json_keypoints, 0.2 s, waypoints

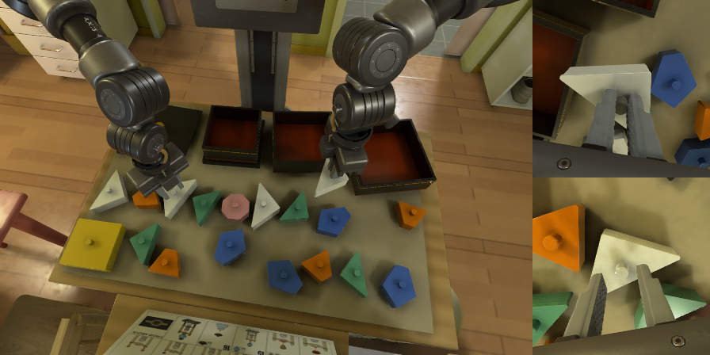R 608 -155 70, -1 0 -100, -74 67 0, 31. L 561 212 138, 1 0 -100, 97 22 1, 12. Base. Camera 884 85 696, -46 -3 -89, -8 100 1
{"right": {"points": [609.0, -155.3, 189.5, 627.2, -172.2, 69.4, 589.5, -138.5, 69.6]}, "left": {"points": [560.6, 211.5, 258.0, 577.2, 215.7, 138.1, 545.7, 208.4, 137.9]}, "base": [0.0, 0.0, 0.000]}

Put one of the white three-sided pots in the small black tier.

{"right": {"points": [608.8, -155.4, 189.7, 626.9, -172.3, 69.6, 589.3, -138.6, 69.8]}, "left": {"points": [537.0, 178.3, 259.8, 551.3, 178.8, 139.7, 522.4, 177.2, 139.8]}}
